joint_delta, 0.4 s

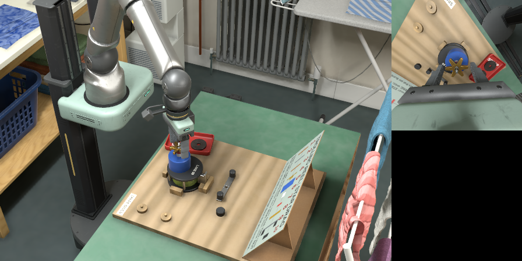R joints 24 21 -10 102 4 57 -86, 463 -258 151, 0 0 -100, -78 63 0, 66. Torso joints 527. Camera 992 -1269 1190, -32 69 -65, 91 42 -1

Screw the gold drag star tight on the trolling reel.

R501500501499500500494460
